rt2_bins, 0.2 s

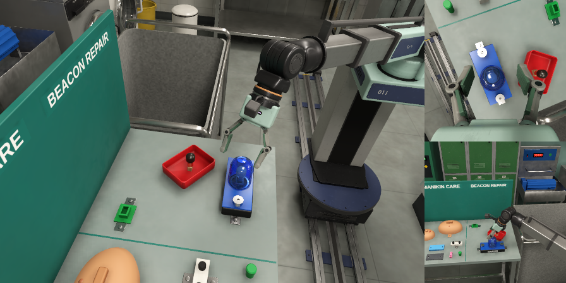R 707 -576 139, 45 -25 -86, -32 -94 10, 72. Camera 1228 -602 651, -73 -6 -68, -13 99 6

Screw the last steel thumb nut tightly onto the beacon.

0 116 126 140 122 93 116 0
